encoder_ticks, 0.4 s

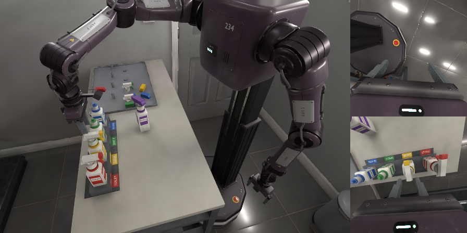R joints 97 11 -115 51 -76 20 151, 623 -136 1095, 0 0 -100, 35 94 0, 36. L joints -22 21 -58 34 8 -6 59, -58 280 568, -1 0 -100, 0 100 0, 110. Torso joints 903. Base. Camera 580 470 1625, -36 -63 -69, -86 50 0
3154,2176,745,2629,1182,2274,3766,36,1798,2281,1387,2435,2138,1985,2722,110,903,0,0,2048

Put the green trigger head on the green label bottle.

3154,2177,746,2630,1181,2274,3766,36,1797,2282,1387,2436,2139,1984,2722,110,903,-1,0,2023
